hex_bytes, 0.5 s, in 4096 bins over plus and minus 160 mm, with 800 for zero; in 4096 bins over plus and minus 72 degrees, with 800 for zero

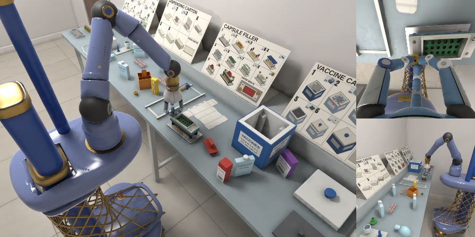R -24 805 881, 0 100 1, 17 1 -99, 11, tips 0 -12 144, 10 8 144, -10 10 144. Base. Camera 906, 0 69 72, 100 0 0

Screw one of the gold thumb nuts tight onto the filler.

7FB7FA80C7FB808E1FF19800800800800800800800800800800800800
